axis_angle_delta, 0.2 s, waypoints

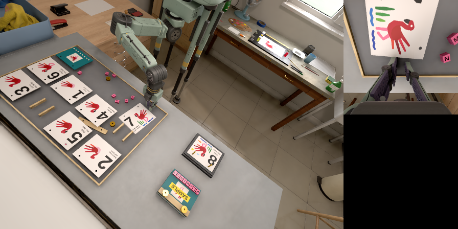R 683 229 806, -6 -1 -100, -1 -100 1, 20. Base. Camera 1180 486 1554, -58 -14 -80, -56 79 26

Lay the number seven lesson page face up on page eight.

position: 0.2 -0.1 0.0; rotation: 0.66 -0.62 -0.41 0.1
